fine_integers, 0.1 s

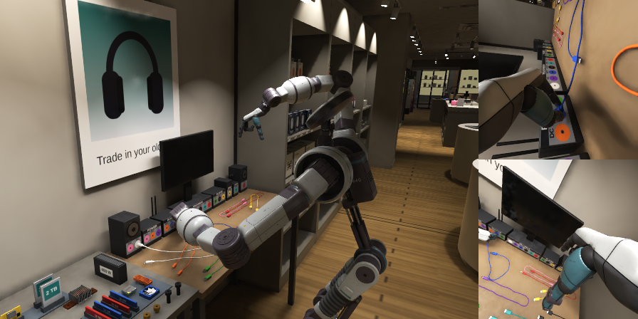R 581 -141 509, 0 0 -100, 100 0 0, 85, tips 21 -14 152, 22 129 153, 8 55 93. L 817 260 59, 76 -8 -65, 0 99 -12, 1, tips 19 -42 153, 24 -71 155, 9 -56 79. Base. Camera -320 1540 835, 49 -84 -24, -86 -50 1
58142,-14079,50947,22215,22190,21,8542,2139,-1387,15182,2180,12938,15261,839,5450,9320,81748,26004,5887,-638,22773,-1423,107,1869,-4198,15303,2436,-7073,15514,878,-5616,7876,0,0,0

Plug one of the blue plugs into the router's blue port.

58408,-14087,50826,22226,22203,-1,8573,2124,-1353,15192,2172,12948,15256,842,5449,9307,83047,26093,5787,-539,22778,-1469,0,2455,-7386,14106,3023,-3989,14124,878,-5612,7884,12,2,0
